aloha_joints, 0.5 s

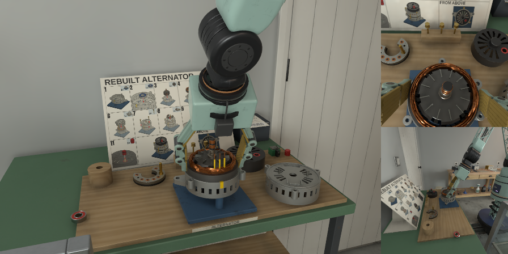R joints -24 43 106 -69 17 98, 882 273 123, 47 -8 -88, -17 -99 0, 125. Torso joints 147. Camera 245 492 470, 90 -23 -36, -26 -97 -2
[-0.411, 0.749, 1.856, -1.204, 0.290, 1.709, 0.71, 0.147]

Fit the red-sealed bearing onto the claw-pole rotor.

[-0.410, 0.751, 1.855, -1.201, 0.290, 1.707, 0.83, 0.148]
